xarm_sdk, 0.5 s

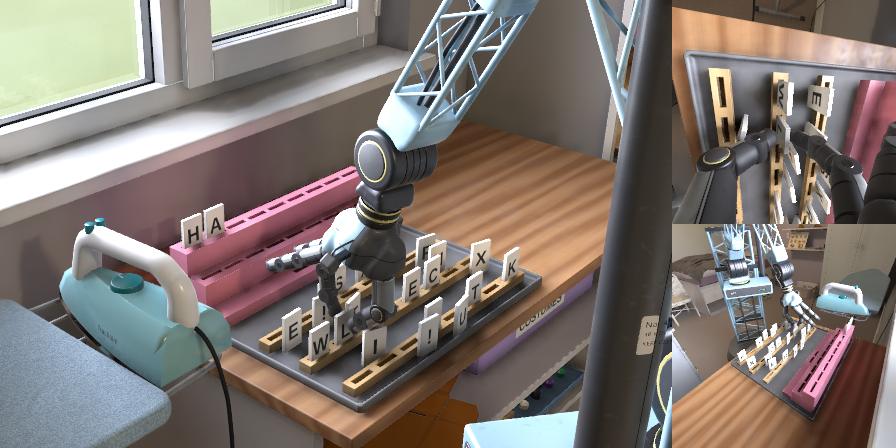R 590 267 71, 21 17 -96, 76 59 27, 18, tips 0 -21 176, 30 127 155, 0 20 178, -30 127 155. Camera -621 545 823, 88 -19 -44, -20 -98 2
arm.set_servo_cartesian([590.0, 266.8, 70.9, 164.3, -0.1, 128.0])
arm.set_gripper_position(100)
arm.move_thumb(0.0, -20.9, 175.8)
arm.move_index(30.3, 126.9, 154.9)
arm.move_middle(0.0, 20.2, 178.4)
arm.move_ring(-30.3, 126.9, 154.9)

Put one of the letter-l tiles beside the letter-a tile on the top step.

arm.set_servo_cartesian([590.4, 266.3, 70.5, 164.3, -0.1, 127.9])
arm.set_gripper_position(0)
arm.move_thumb(0.0, -8.9, 173.8)
arm.move_index(30.3, 127.5, 154.3)
arm.move_middle(0.0, 12.2, 177.4)
arm.move_ring(-30.3, 127.5, 154.3)
